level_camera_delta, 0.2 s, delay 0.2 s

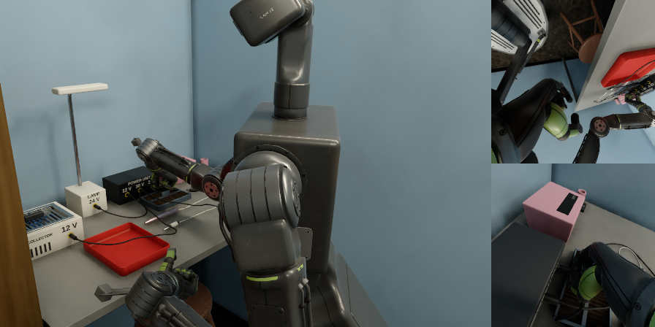R -305 602 1374, -30 95 13, 68 12 72, 0, tips 16 40 105, 19 54 107, 7 45 63, -10 43 56, -22 42 51. L -145 526 804, 7 -19 98, -15 -97 -18, 14, tips 17 -27 106, 17 -67 107, 7 -44 74, -10 -41 66, -22 -39 59. Base. Camera 624, 1 33 94, 100 -2 0

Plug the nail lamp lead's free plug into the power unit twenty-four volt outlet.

R492498506500499501501t507527476i507471474m500500500r500500500l500500500 L500500500500500500501t500501500i500500500m500500500r500500500l500500500 B500500500
